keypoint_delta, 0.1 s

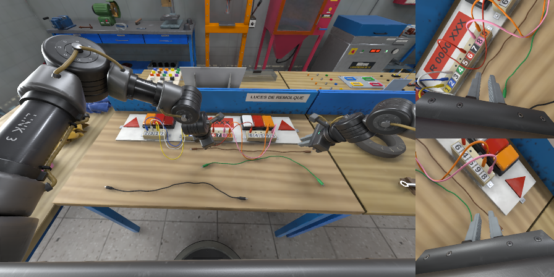R 421 506 424, -16 87 46, 53 -32 79, 17. L 9 505 435, 23 88 42, 36 33 -87, 17. Base. Head 0 49. Camera 620, 0 75 66, 100 0 0

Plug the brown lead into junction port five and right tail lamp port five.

R523497525533517450518523460 L485497525457517457474523464 B500500500
